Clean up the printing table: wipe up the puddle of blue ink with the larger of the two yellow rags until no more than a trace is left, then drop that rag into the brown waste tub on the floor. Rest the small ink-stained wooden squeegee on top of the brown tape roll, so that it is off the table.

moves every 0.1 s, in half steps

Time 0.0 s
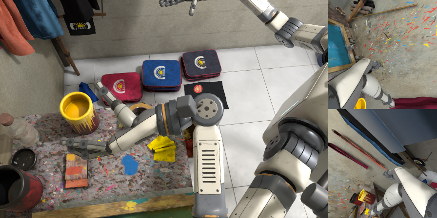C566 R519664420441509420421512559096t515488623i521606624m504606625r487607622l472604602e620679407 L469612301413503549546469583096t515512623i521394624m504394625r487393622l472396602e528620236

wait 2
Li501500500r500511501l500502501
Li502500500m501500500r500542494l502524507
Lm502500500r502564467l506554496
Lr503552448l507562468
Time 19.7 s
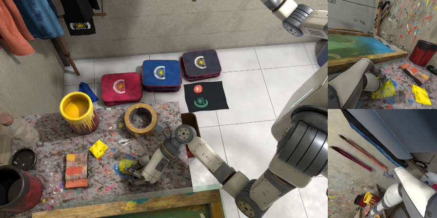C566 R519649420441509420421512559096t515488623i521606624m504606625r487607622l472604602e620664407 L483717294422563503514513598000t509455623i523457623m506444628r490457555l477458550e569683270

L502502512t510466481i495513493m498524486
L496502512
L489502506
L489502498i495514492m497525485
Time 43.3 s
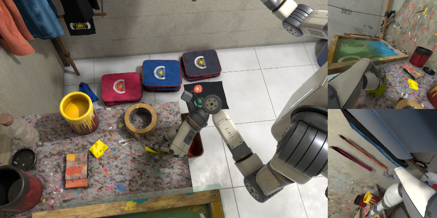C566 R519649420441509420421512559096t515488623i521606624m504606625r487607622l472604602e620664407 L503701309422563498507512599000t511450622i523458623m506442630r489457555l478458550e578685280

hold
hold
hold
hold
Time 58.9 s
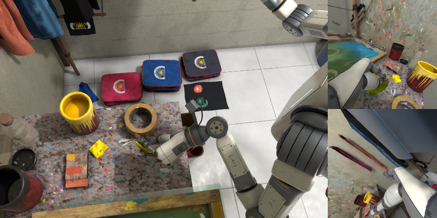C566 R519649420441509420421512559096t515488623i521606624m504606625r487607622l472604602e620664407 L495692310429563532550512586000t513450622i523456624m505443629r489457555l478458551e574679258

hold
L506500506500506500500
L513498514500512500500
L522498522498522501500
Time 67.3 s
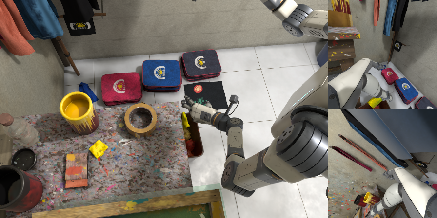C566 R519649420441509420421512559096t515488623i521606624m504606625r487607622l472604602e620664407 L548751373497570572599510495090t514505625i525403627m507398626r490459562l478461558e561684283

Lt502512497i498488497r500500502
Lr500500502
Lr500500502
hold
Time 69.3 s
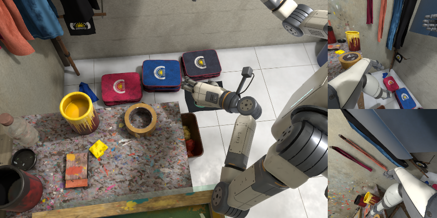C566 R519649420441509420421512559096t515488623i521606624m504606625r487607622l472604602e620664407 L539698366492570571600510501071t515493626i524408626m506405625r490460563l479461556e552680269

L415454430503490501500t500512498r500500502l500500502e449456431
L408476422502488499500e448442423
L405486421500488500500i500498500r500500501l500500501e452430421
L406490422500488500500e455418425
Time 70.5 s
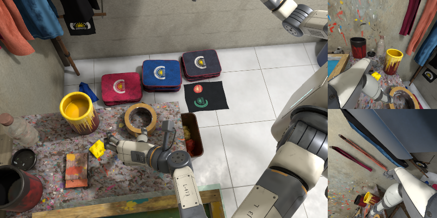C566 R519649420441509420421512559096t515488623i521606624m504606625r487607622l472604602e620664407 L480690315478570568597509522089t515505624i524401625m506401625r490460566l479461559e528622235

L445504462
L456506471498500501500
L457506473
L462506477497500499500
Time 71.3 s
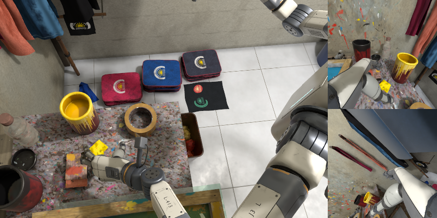C566 R519649420441509420421512559096t515488623i521606624m504606625r487607622l472604602e620664407 L466692306479571567597509520089t515505624i524401625m506401625r490460566l479461559e527619236

L484504491500502500500
L484504491
L484504491
L484504491498500501500
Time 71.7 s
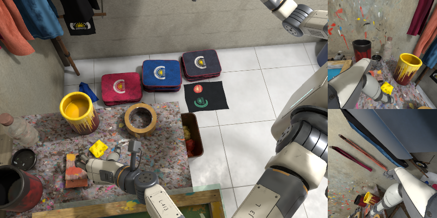C566 R519649420441509420421512559096t515488623i521606624m504606625r487607622l472604602e620664407 L462693305480572567598509519089t515505624i524401625m506401625r490460566l479461559e527620235

L489502493
L492502496
L495500498500502500500
hold
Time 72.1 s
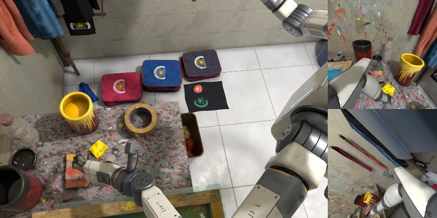C566 R519649420441509420421512559096t515488623i521606624m504606625r487607622l472604602e620664407 L461694304481572567598509518089t515505624i524401625m506401625r490460566l479461559e527621235

L498500501500500500500
hold
L500500500
hold
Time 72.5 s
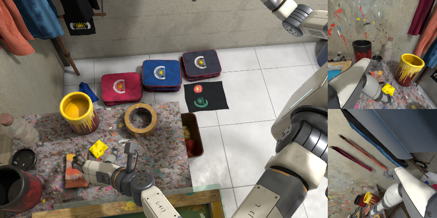C566 R519649420441509420421512559096t515488623i521606624m504606625r487607622l472604602e620664407 L461694304481572567598509519089t515505624i524401625m506401625r490460566l479461559e527621235

hold
L485504494496500499500t500502500i500499500m500499500
L468510486493498498500
L448520478489496498500i500499500
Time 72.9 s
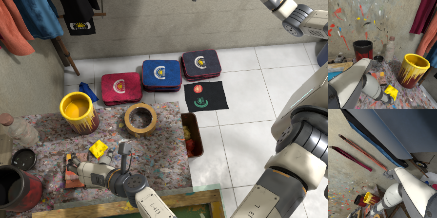C566 R519649420441509420421512559096t515488623i521606624m504606625r487607622l472604602e620664407 L456695301481575564598509519091t515507624i524400625m506400625r490460566l479461559e527623236

L437530471486498496500m500499500
L438540473
L449546480498504501500
L463544485501504502500
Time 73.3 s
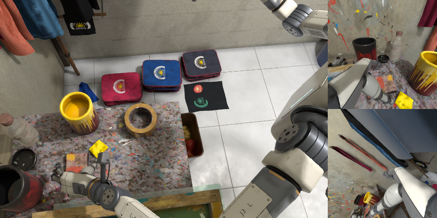C566 R519649420441509420421512559096t515488623i521606624m504606625r487607622l472604602e620664407 L444704296483578561598508518092t515507624i524400625m506400625r490460566l479461559e525634240

L476532491503504501500
L487518494
hold
L500500500
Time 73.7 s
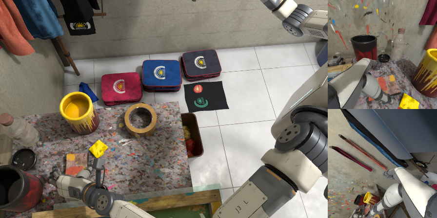C566 R519649420441509420421512559096t515488623i521606624m504606625r487607622l472604602e620664407 L442707295483577562598508516092t515507624i524400625m506400625r490460566l479461559e524638243

hold
L501502502
L499512504500498500500
L499520509
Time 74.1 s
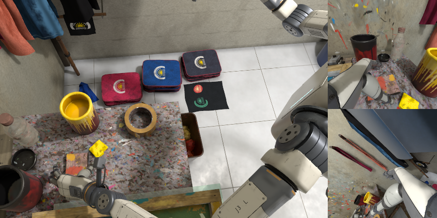C566 R519649420441509420421512559096t515488623i521606624m504606625r487607622l472604602e620664407 L442709296483577562598508517092t515507624i524400625m506400625r490460566l479461559e524639243

L497526510500498500500
L496526508
L499526504
L501524502
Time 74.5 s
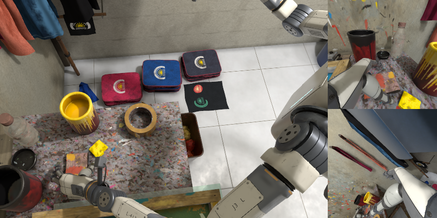C566 R519649420441509420421512559096t515488623i521606624m504606625r487607622l472604602e620664407 L441715297482577562598508518092t515507624i524400625m506400625r490460566l479461559e524644246

L500524500
L500520500
L500512500
hold
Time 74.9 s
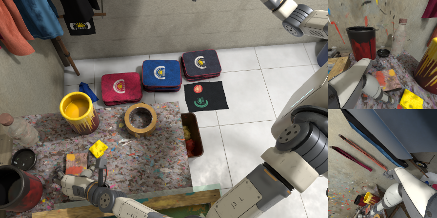C566 R519649420441509420421512559096t515488623i521606624m504606625r487607622l472604602e620664407 L441718297482577562598508518092t517507624i524400625m506400625r490460566l479461559e525647248

Lt498499500
hold
Lt498494500i500505500m500505500
hold
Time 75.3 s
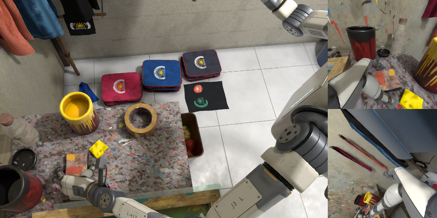C566 R519649420441509420421512559096t515488623i521606624m504606625r487607622l472604602e620664407 L442718297483577562598508518089t517506624i524403626m506402625r490460566l479461559e525647248

Lt498494500i500504500
Lt498493500i500504500m500505500
Lt498493501i500504500m500505500
Lt498492501i500504500m500505500
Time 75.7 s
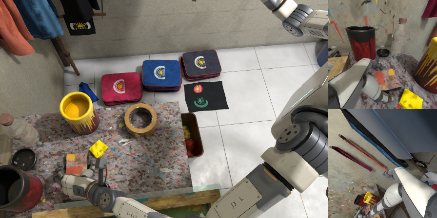C566 R519649420441509420421512559096t515488623i521606624m504606625r487607622l472604602e620664407 L442718297483577562598508518079t518502624i524408626m506407625r490460566l479461559e525647248

Lt497493500i500504500m500505500
Li500504500m500505500
Lt497495500i500504500m500505500
Lt498494500i500504500m500505500
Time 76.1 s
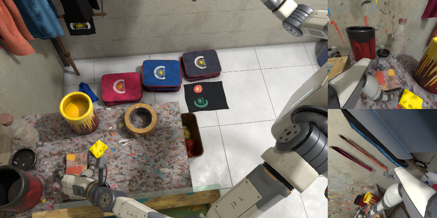C566 R519649420441509420421512559096t515488623i521606624m504606625r487607622l472604602e620664407 L441718297483577562598508518069t517497624i524412625m506413625r490460566l479461559e525647248

Lt498494500i500505500m500505500
Lt498494500i500505500m500505500
Lt498499500i500505500m500500499
Lt498495500i500501500m500501499
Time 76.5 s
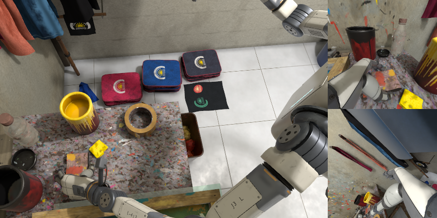C566 R519649420441509420421512559096t515488623i521606624m504606625r487607622l472604602e620664407 L441718297482577562598508518064t517495624i524416626m507415625r490460566l479461559e525647248

Lt498490500i500502500m500503499r500500498l500500499
Lt498486500i500504500m500506500r500500497l501500497
hold
Li499506500m500507500r500500497
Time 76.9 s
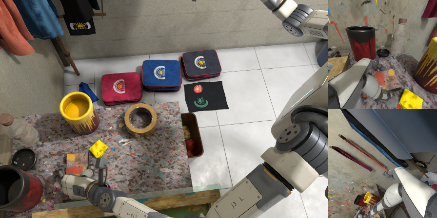C566 R519649420441509420421512559096t515488623i521606624m504606625r487607622l472604602e620664407 L441718297483577562598508518062t517493624i524416626m507415625r490460563l479461557e525647248

Lr500500497l501500498
Ll501500498
Lt498487499r500500497l500500498
L500502500l500500498
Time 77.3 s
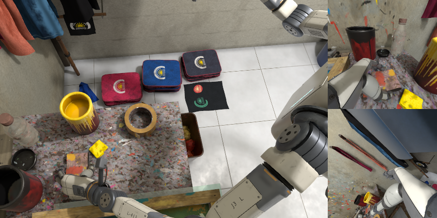C566 R519649420441509420421512559096t515488623i521606624m504606625r487607622l472604602e620664407 L441718297482577562598508518062t517493624i524417626m507416626r491460560l479461554e525647248

L500492500r500499497l500500498
L500480500
L502468499t500487500l500499498
L506464500
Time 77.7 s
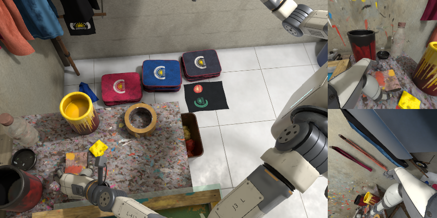C566 R519649420441509420421512559096t515488623i521606624m504606625r487607622l472604602e620664407 L442713297482577561598508518062t515493624i523416626m507416626r491459557l479460552e525644246

L518462502t502487500r499499499
L527460504
L527466505500500500500r499499499l500499499
L523474505
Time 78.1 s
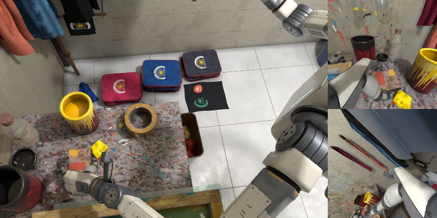C566 R519649420441509420421512559096t515488623i521606624m504606625r487607622l472604602e620664407 L447705298482577561598508518062t517493625i523416626m507416626r490458557l478459551e527638240

L514486504
Lr500498499l500499500
hold
hold
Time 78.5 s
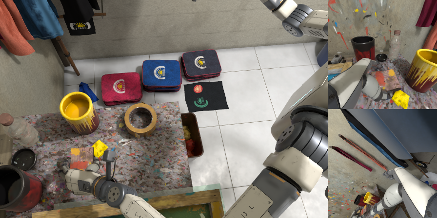C566 R519649420441509420421512559096t515488623i521606624m504606625r487607622l472604602e620664407 L448704298482577561598508518062t517493625i523416626m507416626r490457556l478458551e527636239

L516494509500498500500
L532488521500496500500e505486490
L555482536500492500500e506480487
L570478550500490500500e505484490
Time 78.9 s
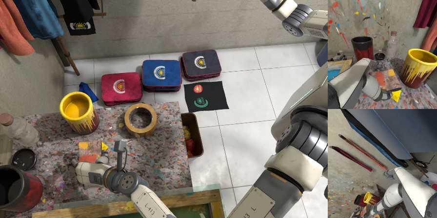C566 R519649420441509420421512559096t515488623i521606624m504606625r487607622l472604602e620664407 L456701304479577560597508522062t517493625i523416626m507416626r490457556l478458551e528634237

L582480561500490500500e503500497
L584484566500490500500e505522502
L582488571502490499500e506548513
L581490576502490499500e510572524
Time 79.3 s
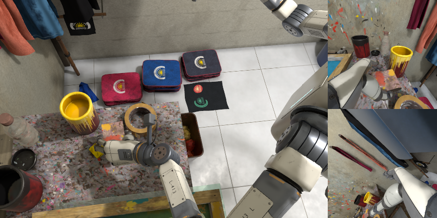C566 R519649420441509420421512559096t515488623i521606624m504606625r487607622l472604602e620664407 L474698319474577559595508530062t517493625i523416626m507416626r490457556l478458551e530638238

L577494577500492500500e513586538
L573500577500492500500e516592552
L566508568500492500500
L552518554500494500500
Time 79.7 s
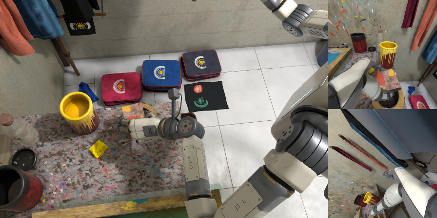C566 R519649420441509420421512559096t515488623i521606624m504606625r487607622l472604602e620664407 L488698334471577557593509536062t517493625i523416626m507416626r490457556l478458551e533657248

L529526530
L510530511
L503530501
L502524499
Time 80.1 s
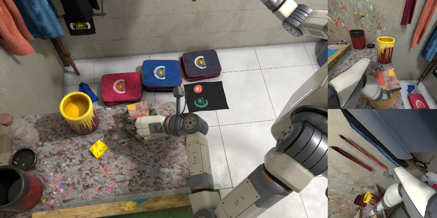C566 R519649420441509420421512559096t515488623i521606624m504606625r487607622l472604602e620664407 L491704337470577557593509537062t517493625i523416626m507416626r490457556l478458551e536664252

L502514499
L500506500
L500502500
hold
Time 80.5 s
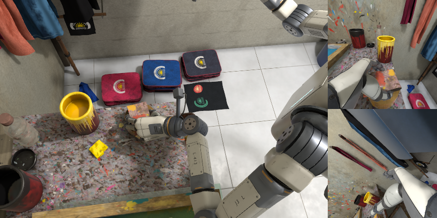C566 R519649420441509420421512559096t515488623i521606624m504606625r487607622l472604602e620664407 L491705337470577557593508537062t517493625i523416626m507416626r490457556l478458551e537664252

Lt501490500i500504500m499505499
L500498500t500497500i500501500m500502500
L500496500t500501500i500499500m500499500
L498494501t500503500i500497500m500497500
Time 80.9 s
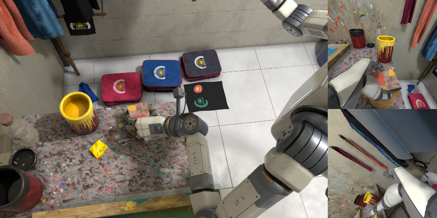C566 R519649420441509420421512559096t515488623i521606624m504606625r487607622l472604602e620664407 L491705337471577557593508537064t517494625i524416626m506415626r490457556l478458551e536664252

L498494501t500505500i500495500m500495500
Lt499514500i500484500m500482500r500502504l500502504
L500498500t498517498i500481498m500480499r500501503l500501503
L500498500t498512498i500486498m500485499r500502507l501502506
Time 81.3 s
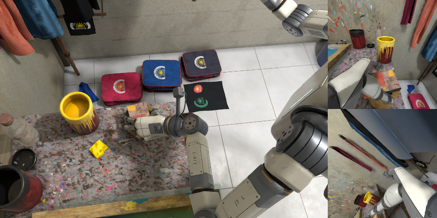C566 R519649420441509420421512559096t515488623i521606624m504606625r487607622l472604602e620664407 L491704337470577557593508537096t516509624i524398625m506396626r490458559l478459554e536664252

L500494500r500501504l501500503
L500482500m500499500r500500504l500500503
L499466498r500500502l500500502e486486496
L498448488r500500502e481472488
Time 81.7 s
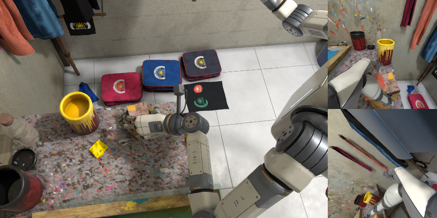C566 R519649420441509420421512559096t515488623i521606624m504606625r487607622l472604602e620664407 L491699337470577557593508537096t515512623i524394624m506393625r490459564l478460558e535663252

L493436473r500500502e480458473
L486440446500498500500r500500502l501500501e482432449
L482446424r500501501e480394431
L485456427r500501501l500501501
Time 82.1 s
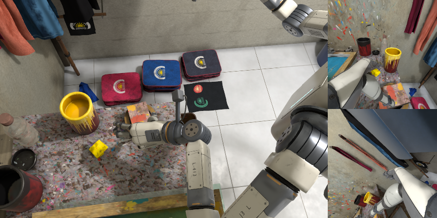C566 R519649420441509420421512559096t515488623i521606624m504606625r487607622l472604602e620664407 L488686324470577557592509538096t515512623i524394624m506393625r490459566l479460559e531647241

L487464437l500501501
L488470447
L490476457
L492482471
